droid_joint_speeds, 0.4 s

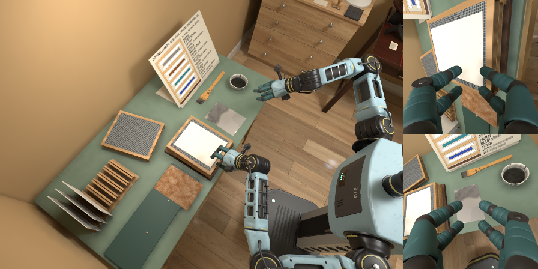R joints 113 80 -96 129 -111 75 -10, 503 -302 1050, 67 -5 -74, -38 -88 -28, 24, tips 18 -20 131, 19 20 131, -19 20 131, -19 -20 131. L joints 78 27 -80 103 46 -74 60, 573 9 945, 63 -19 -76, -72 22 -65, 26, tips 18 21 131, 19 -21 131, -19 -21 131, -19 21 131. Torso joints 641. Base. Camera 540 377 1853, 14 -43 -89, -93 -37 4

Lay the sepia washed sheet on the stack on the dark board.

[0.00, 0.00, 0.00, 0.00, 0.00, 0.00, 0.00, 0.78, 0.000, 0.000, 0.000, 0.000, 0.000, 0.000, 0.000, 0.000, 0.000, 0.000, 0.000, 0.000, 0.09, 0.02, 0.05, 0.07, 0.07, -0.07, 0.01, 0.77, 0.000, 0.000, 0.000, 0.000, 0.000, 0.000, 0.000, 0.000, 0.000, 0.000, 0.000, 0.000, -0.001, 0.000, 0.000, 0.000]
